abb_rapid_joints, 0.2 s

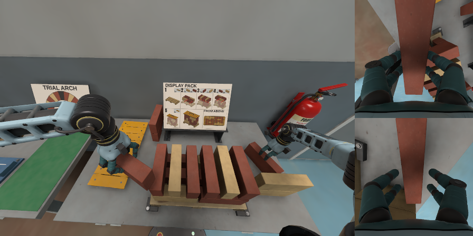R joints 63 65 -96 51 -79 59 -123, 445 -570 125, 0 0 -100, 29 -96 0, 58, tips 18 -37 131, 19 37 131, -19 37 131, -19 -37 131. L joints 111 58 -103 135 -79 87 41, 337 168 380, 0 1 -100, 82 -57 -1, 43, tips 19 30 130, 19 -29 131, -19 -29 131, -19 30 131. Torso joints 756. Base. Camera 137 -5 779, 70 -5 -71, -7 -100 0
T_ROB_R: MoveAbsJ [63.0,64.6,-95.8,51.0,-78.8,59.4,-123.3], vmax, fine, tool0;
T_ROB_R: g_MoveTo 57.9;
T_ROB_R: Set_thumb [18.3,-37.1,131.2];
T_ROB_R: Set_index [18.6,37.0,131.0];
T_ROB_R: Set_middle [-18.6,37.2,131.0];
T_ROB_R: Set_ring [-18.6,-36.9,131.0];
T_ROB_L: MoveAbsJ [110.5,57.7,-102.5,135.1,-79.0,86.5,41.0], vmax, fine, tool0;
T_ROB_L: g_MoveTo 42.8;
T_ROB_L: Set_thumb [19.1,30.3,130.2];
T_ROB_L: Set_index [18.6,-28.8,130.7];
T_ROB_L: Set_middle [-18.6,-28.8,131.0];
T_ROB_L: Set_ring [-18.6,30.3,131.0];
Set_torso [756.3];
Set_base [0.0,0.0,0.0];

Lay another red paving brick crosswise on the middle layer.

T_ROB_R: MoveAbsJ [62.8,64.6,-95.8,50.9,-78.7,59.3,-123.4], vmax, fine, tool0;
T_ROB_R: g_MoveTo 58.4;
T_ROB_R: Set_index [18.6,37.3,131.0];
T_ROB_R: Set_middle [-18.6,38.2,131.1];
T_ROB_R: Set_ring [-18.6,-36.7,131.0];
T_ROB_L: MoveAbsJ [111.6,42.6,-99.7,133.8,-75.3,83.1,65.2], vmax, fine, tool0;
T_ROB_L: g_MoveTo 27.8;
T_ROB_L: Set_thumb [18.9,-1.9,117.7];
T_ROB_L: Set_index [18.6,15.4,107.7];
T_ROB_L: Set_middle [-18.6,16.2,106.9];
T_ROB_L: Set_ring [-18.6,-15.9,107.1];
Set_torso [757.3];
Set_base [0.0,-0.1,0.0];
